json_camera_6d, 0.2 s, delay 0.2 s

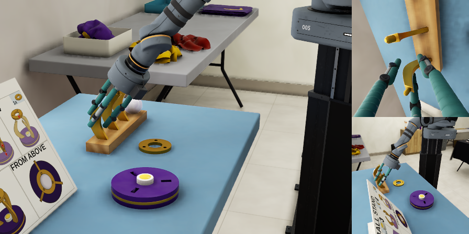R -221 5 1539, -57 70 44, 81 40 43, 49. Camera 614, 2 -94 -34
{"arm": {"position": [-0.221, 0.005, 1.539], "rotation": [-0.127, -0.599, 0.790, 0.812, 0.396, 0.430], "gripper": 0.049}}

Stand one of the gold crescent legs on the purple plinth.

{"arm": {"position": [-0.222, 0.005, 1.539], "rotation": [-0.126, -0.599, 0.791, 0.811, 0.397, 0.430], "gripper": 0.009}}
